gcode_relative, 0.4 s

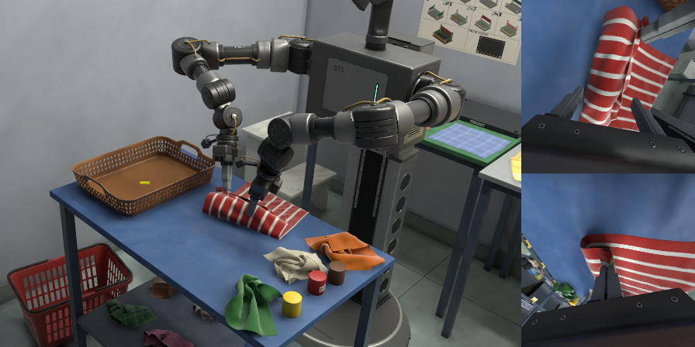R 475 -183 74, 33 37 -87, -86 -26 -44, 2. L 487 -43 85, -12 -35 -93, -93 -30 23, 84. Base. Camera 1591 918 947, -67 -58 -47, -68 73 7

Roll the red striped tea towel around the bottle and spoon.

T1 G91 G1 X0.0 Y0.0 Z0.0 A0.0 B0.0 C0.0 S0.0
T2 G91 G1 X10.4 Y-9.3 Z-10.8 A-3.8 B4.4 C-0.3 S84.2
